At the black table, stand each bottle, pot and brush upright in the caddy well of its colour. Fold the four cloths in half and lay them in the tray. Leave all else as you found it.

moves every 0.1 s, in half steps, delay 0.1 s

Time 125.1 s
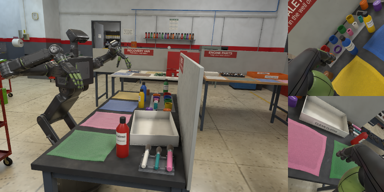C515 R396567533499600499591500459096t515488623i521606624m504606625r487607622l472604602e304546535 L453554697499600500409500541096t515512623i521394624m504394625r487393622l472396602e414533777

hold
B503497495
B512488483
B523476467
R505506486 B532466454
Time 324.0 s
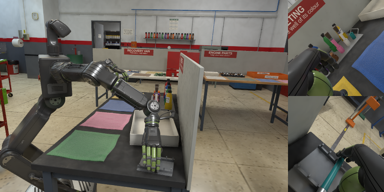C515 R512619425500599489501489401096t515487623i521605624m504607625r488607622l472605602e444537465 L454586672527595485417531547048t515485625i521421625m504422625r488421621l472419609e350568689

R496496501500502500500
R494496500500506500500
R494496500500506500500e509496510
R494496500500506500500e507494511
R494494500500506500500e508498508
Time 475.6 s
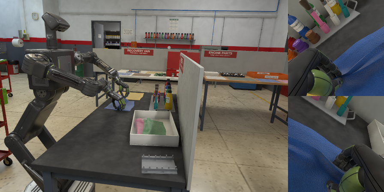C515 R454621601506599508599495484040t516523623i521578625m504578625r488579622l472582610e422566524 L460612650503600491401504516001t516459623i519442626m504443625r488450622l472448609e378536702

Rt498486501i500499500
hold
Rt499490501m499500501
hold
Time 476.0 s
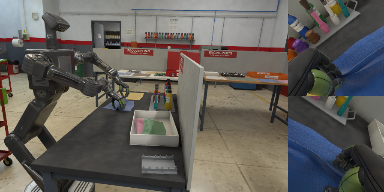C515 R454621601505599509599496484050t515513624i521578625m504579625r488579622l473581610e422566523 L460612650503600491401504516001t516459623i519442626m504443625r488450622l472448609e378536702

Rt500502500i500498500r500495500l500494500
Rt501510499i500496499m500498499
Rt501516498i500494499m501497499
Rt502524496i500491498m501495498r500498500
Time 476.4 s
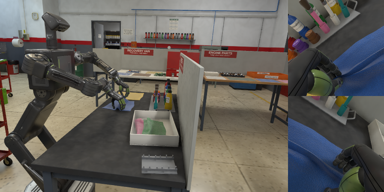C515 R453621601505600509599496484051t515512624i521576625m503579626r488575622l472577610e422566523 L460612650503600491401504516001t516459623i519442626m504443625r488450622l472448609e378536702

R499510496499500496500t501523496i500490499m500494499r500497500l500498500
Ri500491499m500493499r500495500l500496500
Rt500505499m500494500r500494500l500494500
Rt500499501i500497500m500495501r500494500l500494500
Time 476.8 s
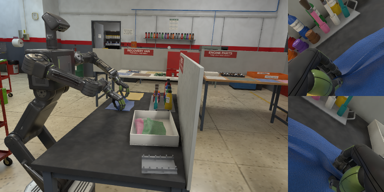C515 R454621601507599508599495484017t516537620i521566624m504573623r488572622l472574610e422566523 L460612650503600491401504516001t516459623i519442626m504443625r488450622l472448609e378536702

R493504498500500498500t499495502i500499501r500495500l500494500
Rt499495502i500500501r500496500
R495504497m500499501r500497500l500497500
Rt499498501i500499500m500498501r500497500l500497500
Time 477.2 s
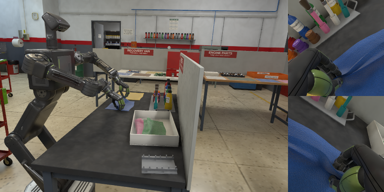C515 R454621601508599508599493484015t516536621i521564624m504568624r488565622l472567610e422566524 L460612650503600491401504516001t516459623i519442626m504443625r488450622l472448609e378536702

hold
R495506497498500500500t500504499i500496499m500497500r500498500
Rt500507499i500494499m500496500r500498500l500499500
R497506497500500498500t501514495i500491497m500495499
Rt501515494i500491497m500495499r500498500l500498500
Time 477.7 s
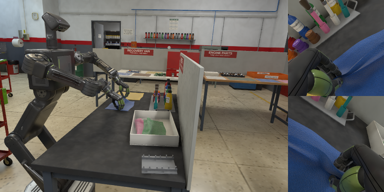C515 R453621601508599507599493484010t516538621i521561624m504565624r488562622l472564610e422566524 L460612650503600491401504516001t516459623i519442626m504443625r488450622l472448609e378536702

Rt502516494i500490497m500494499r500498500l500497500
R495504497t502515494i500490497
R495504497500500500500t502517493i499488497m500494499r500498500
Rt502518492i499487496m500494499r500497500l500498500
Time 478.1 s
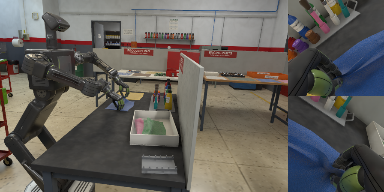C515 R454621601510599508598492484003t517542621i521559624m504561623r488560622l472561610e422566524 L460612650503600491401504516001t516459623i519442626m504443625r488450622l472448609e378536702

Ri499486495m500493498l500498500
R498506499500500500500t502519491i500486495r500497500l500497500
Ri500485495m500493498
R495506497t502520491
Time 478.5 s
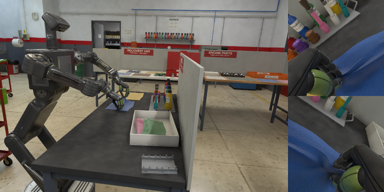C515 R454621601511599508598491484002t516542621i521558625m504559624r488556622l472558610e422566524 L460612650503600491401504516001t516459623i519442626m504443625r488450622l472448609e378536702

Rr500499500
Rt502521490i499485494m500493498r500499500l501499500
Ri499484494r500498500l501498500
hold
Rt502522490m501492498
Ri498484494
Rr500499500 Lm501509496
Rt502523489i498483493m500492497l500499500 Lt502481491i501514494m501505497r499496500l500496501
Rr500499500 L500498498t500500499i502500498m500495499r500489500l499490501
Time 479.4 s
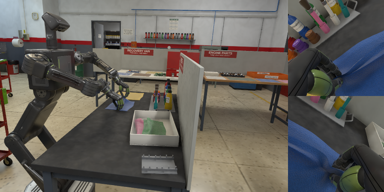C515 R454621601511599508598490484001t516542622i521558625m505558625r488553622l473555610e422566524 L460612650503600491401504516001t516459623i519442626m504443625r488450622l472448609e378536702

Lt499516502i501488500m500486500r500477501l500483501
Lt498521502i500486500m500485500r500482500l500484500
Ri500482493 Lt498521502i500486500
Lt499510500i500494500r500496499l501493499
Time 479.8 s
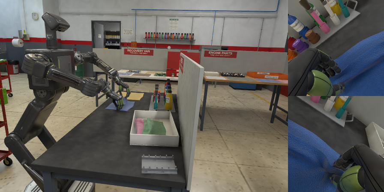C515 R454621601511599508598490485001t516542622i520558625m504558625r488553622l473555610e422566524 L460612650503600491401504516029t516474624i521431626m504430625r487429622l472431610e378536702

Lt500502500m500499500l501495499
Rt502524489r500499500l500499500 Li500501500
L498500499
Rm500492497 L500502498
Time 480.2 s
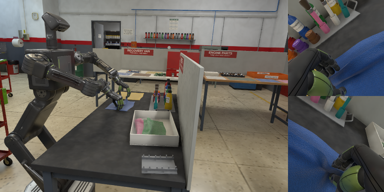C515 R454621601511599508598490484001t517542622i522558625m504558625r488552622l473554610e422566524 L460612650503600491401504516037t515479624i521427626m504427625r487427621l472425609e378536702

L502504500
Rt502524488m500491497 L502504500
R497508497 L502506500
Rr500499500 L502508500
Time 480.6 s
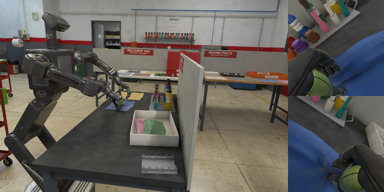C515 R453621601511599508598490484001t517542622i522558626m503558625r488552622l473554610e422566524 L460614650503600491401504516036t515479624i521428625m504427625r487427621l473425609e378537702

L504508499
Ri497481493l500499500 L504510499
L504510499
Rt502525488 L502508500
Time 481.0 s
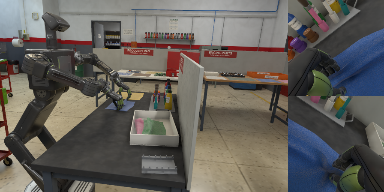C515 R454621601511599508598490485001t516542622i520558626m503557625r488551622l473553610e422566524 L461616651503600491401504516036t515479624i521428625m504427625r487427621l473425609e379539701

L502504500
Ri501481492m501491497r500499500 L501504498
hold
hold
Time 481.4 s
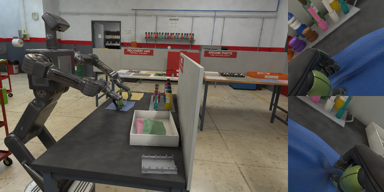C515 R454621601511599508598490485001t515541623i518558626m503556625r488551622l473553610e422566524 L462618651503600491401504516036t515479624i521428625m504427625r487427621l473425609e380540701

Ri501480492m501491496l500499500
Rt503526487
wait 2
L501498498t500508500i500492500m500493500r500492500l500493500
L505498497
L507496496l500494500
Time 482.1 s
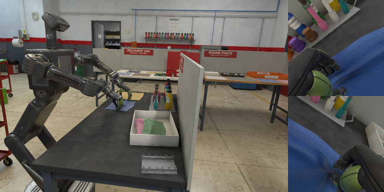C515 R454621601511599508598490484001t515541623i519558626m504556625r488550622l473552610e422566524 L462618651503600491401504516043t515482625i521424625m504424625r487423622l472421609e380541701

L505496497500500502500l500497500
L503498497m500499500
L503498497
L501500498
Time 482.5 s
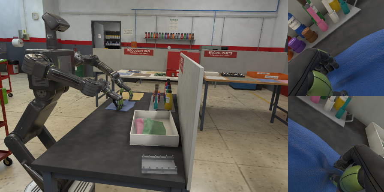C515 R454621601511599508598490484001t515541623i519558626m504556625r488550622l473552610e422566524 L464618650502600491401503516052t515487624i521420625m504420625r487419621l472417609e381542701

L500502498
L498506499
L498508499
L498510499
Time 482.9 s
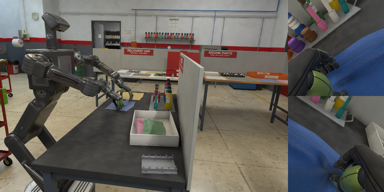C515 R454621601511599508598490484001t515541623i519558626m504556625r488550622l473552610e422566524 L464619650502600491401503516052t515487624i521420625m504420625r487419621l472417609e382543701

L498510499
L500508498
L500506498
hold
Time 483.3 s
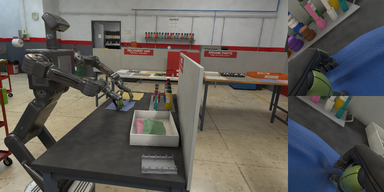C515 R454621601511599508598490484001t515541623i519558626m504556625r488550622l473552610e422566524 L464621650502600491401503516053t515487624i521420625m504420625r487419621l472417609e382544700

hold
L498498499
L498496499t500499500r500505500l500505500
L498496499t500493500i500504500m500502500r500506500l500507500
L498496499t501487498i500507499m500504499
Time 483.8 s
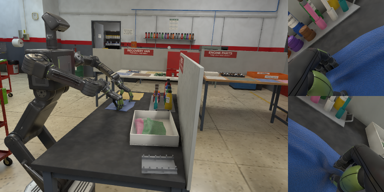C515 R454621601511599508598490484001t515541623i519558626m504556625r488550622l473552610e422566524 L464621650502600491401503516052t515487624i521420625m504420625r487421622l472419609e382544700

Lt501485498i500508499m500505499r500503500
Li500506499m500505499r500504500l500503500
Lt499506501i500498501m500501501r500499500l500498500
L498498499i500497501m500500501l500498500
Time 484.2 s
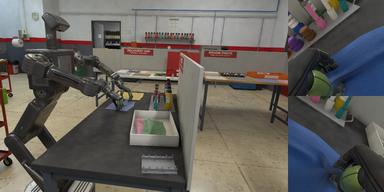C515 R454621601511599508598490484001t515541623i519558626m504556625r488550622l473552610e422566524 L464621650502600491401503516030t516472623i521428624m504425624r487427621l472425609e382544701

L496498499t499507502i500499501m500502501r500499500l501500500
Lm500502500r500501500l500502500
Lt500496500i500502500m500501500r500506500l500506500
L498498499t501490498i500505499m500502499r500507500l500506500
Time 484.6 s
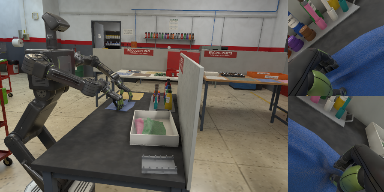C515 R454621601511599508598490484001t515541623i519558626m504556625r488550622l473552610e422566524 L463621650502600491401503516039t515480625i521426626m504426625r487426622l472424609e382543701

Lt501485497i500508499m500504499l500505500
L496498499t501483496i500509498m500505499l500503500
Lt501481495i500511498m500506499r500502500l500502500
L496498499t501488496m500506499r500503500l500503500
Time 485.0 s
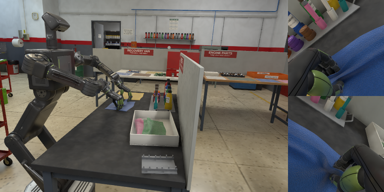C515 R454621601511599508598490484001t515541623i519558626m504556625r488550622l473552610e422566524 L463621650502600491401503516016t516464621i521435624m504430624r487432621l472430609e382543701

Lt499509503i500497501m500499501r500504500l500504500
Lt499507503i500498501m500500501r500504500l500504500
Lt500503502i500500501m500500501
Lt500498500i500502500r500502500l500502500
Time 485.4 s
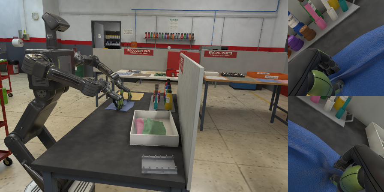C515 R454621601511599508598490484001t515541623i519558626m504556625r488550622l473552610e422566524 L463621650502600491401503516016t515465623i521436624m504432625r487436622l472434609e381543701

L498496499t500496499i500503499m500502499r500502500l500502500
L496496499t500494498i500504499m500503499r500502500l500502500
L496498499t500496499
Li500502500
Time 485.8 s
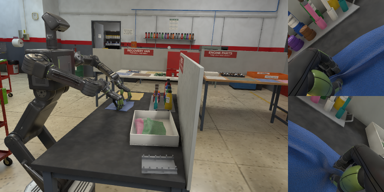C515 R454621601511599508598490484001t515541623i519558626m504556625r488550622l473552610e422566524 L462621650502600491401503516008t516460621i521440624m504435624r487439622l472437609e381543701

Lt500499500r500501500l500501500
Lt500498500i500502500l500502500
Lt501492498i500505499m500502500r500501500
L498498499t501489496i500507498m500504499r500501500
L496498499t502482492i499511496m500506498r500502500l501501500
Lt502481491i499512496m500506498r500502500l501502500
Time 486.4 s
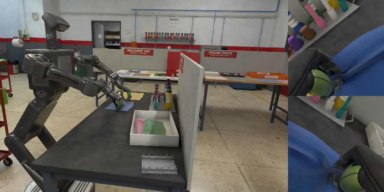C515 R454621601511599508598490484001t515541623i519558626m504556625r488550622l473552610e422566524 L462621651502600491401503516004t516459622i521441624m504438624r487440622l472439609e381543701

L496498499t502480490i499513495m500506498
Lt503479490r500501500l500501500
Li499514495r500501500
Lm500506498r500502500l500501500
Lt503478490
hold
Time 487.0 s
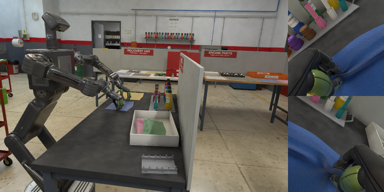C515 R454621601511599508598490484001t515541623i519558626m504556625r488550622l473552610e422566524 L462621651502600491401503516003t515458622i520441624m504439624r487443622l473441609e381542701

Li500515494m501507498l500501500
Lt503478489r500501500
Li500516494r500502500l500501500
Lt503477489
L498496499
R495502497e497508503 L498490499
R495494497 L498484499m500508497l500501500
R497486497 L498480499i500517494
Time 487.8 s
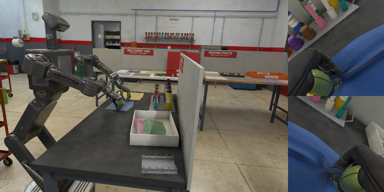C515 R453621601511599508598491484001t515541623i519558626m504556625r488550622l473552610e422566524 L462620651502600491401503516002t515457622i520441625m504440624r487444622l473443609e381542701

R497476497 L497476497
R497470497 L497470497500500498500
R499466494500500498500 L497468497t503476488r500502500
R500464494 L499466494499500496500
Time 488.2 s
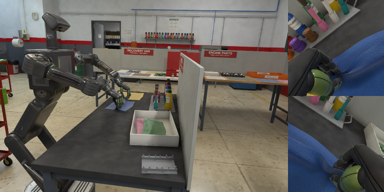C515 R453617601510599508598491484000t515541623i519557626m504556625r488550622l473552610e423565523 L462615650502600491401504516002t515458622i520441625m504440624r487444622l473444609e380539701

R500464494 L499466494
R502464493 L499466496501498498500
R502464493500498498500 L499466494501498498500
R500464494e503490497 L499464494499500496500
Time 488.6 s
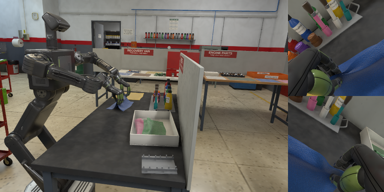C515 R454609600511599507598490484000t515541623i519557626m504556625r488550622l473552610e424561522 L462609650504599491401506515002t515458622i520441625m504440625r487445622l473444609e378536702

R500464494 L499464496499500496500m500508497
R500466492500500498500 L499466494499500496500
R502466491e509470496 L499468494
R500468494e510464498 L499470496500500498500l500501500
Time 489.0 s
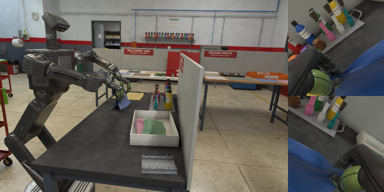C515 R455602598512599507598489485000t515541623i519557626m504556625r488550622l473552610e425558521 L462601649507599490401509515002t515458622i520441625m504440625r487445622l473444609e377533702

R501470496e508466500 L499472496499500496500
R501474496 L497474497
R499476494500498498500 L497476495
R499478494 L499480496501498498500i500517493
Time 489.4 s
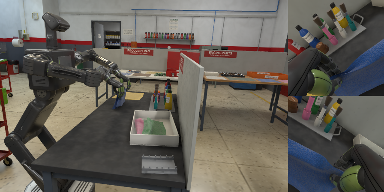C515 R456596598512599507598489485000t515541623i519557626m504556625r488550622l473552610e427551520 L463596648509599490402511515002t515458622i520441625m504440625r487446622l472444609e375531702

R499480496e504476501 L499482496
R499484496e504472501 L497484497500500498500
R499486496e504474499 L497486497
Lt503475488
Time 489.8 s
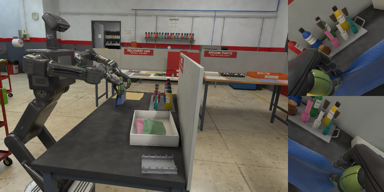C515 R456592597513599507598488486000t515541623i519557626m504556625r488550622l473552610e428547519 L463592648510599490402512514002t516458622i522441625m504440625r487445622l472444609e375530702

hold
hold
hold
hold
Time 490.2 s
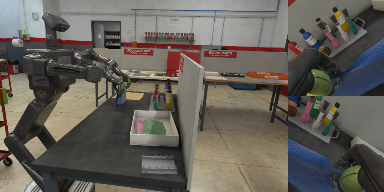C515 R456592597513599507598488486000t515541623i519557626m504556625r488550622l473552610e428545519 L463591648511599490402512514002t516458623i522441625m504440625r487445622l472444609e374530702

hold
hold
hold
hold
